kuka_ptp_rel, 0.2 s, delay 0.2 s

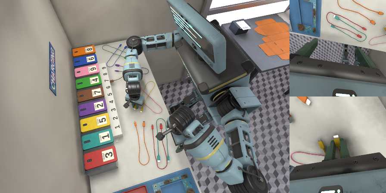R joints 110 19 -94 98 83 -85 27, 470 -35 862, 0 1 -100, 80 -60 0, 15. L joints 137 66 -82 126 113 -107 63, 368 298 1092, 1 1 -100, -2 -100 -1, 110. Torso joints 408. Base. Camera 565 502 1857, -15 -51 -85, -96 28 0

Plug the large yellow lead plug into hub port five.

R: PTP_REL {A1 2.27, A2 0.37, A3 0.73, A4 1.23, A5 2.04, A6 -1.45, A7 1.13}
R: GRIP(0.0)
L: PTP_REL {A1 -0.30, A2 0.10, A3 -0.18, A4 0.23, A5 -0.21, A6 0.25, A7 0.02}
SET_torso({t1 1.9})
